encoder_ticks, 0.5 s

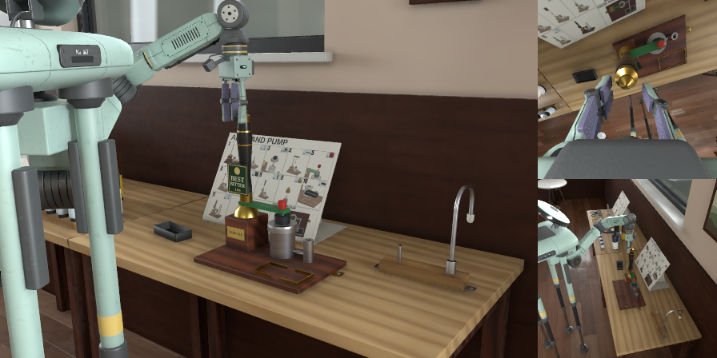R joints -12 117 62 88 61 115 137, 568 -286 368, 0 0 -100, -74 -68 0, 48. Torso joints 608. Base. Camera -782 -620 522, 96 18 -23, 18 -98 -2
1917,3378,2755,3054,2740,3360,3608,48,608,0,0,2048

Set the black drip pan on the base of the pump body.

1784,3351,2702,3208,2689,3335,3472,82,608,0,0,2048
